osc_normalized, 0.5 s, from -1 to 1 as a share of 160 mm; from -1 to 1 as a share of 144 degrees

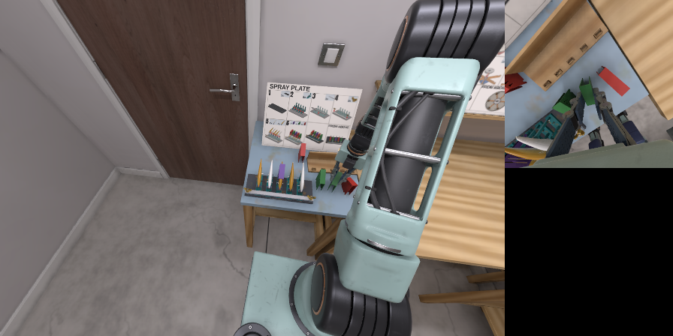R 480 -117 75, 0 -1 -100, -35 -94 0, 21. Base. Camera -8 149 740, 57 11 -81, 19 -98 0

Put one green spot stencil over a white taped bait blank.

[0.001, -0.001, 0.111, 0.000, 0.000, 0.000, 1.00, 0.000, 0.000, 0.000]
